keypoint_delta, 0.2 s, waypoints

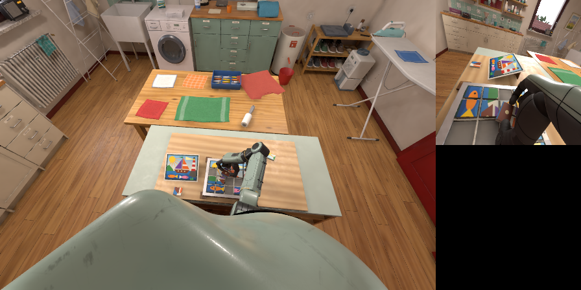R 48 894 419, -18 94 -28, -86 -2 51, 24, tips 23 26 129, 23 85 131, 8 54 76, -13 51 67. Base. Head 46 55. Camera 952, 0 82 57, 100 0 0

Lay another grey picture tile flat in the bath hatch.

R501503478511498504532499474t501510497i502490496m500499501r500500500 B500500500 E500500
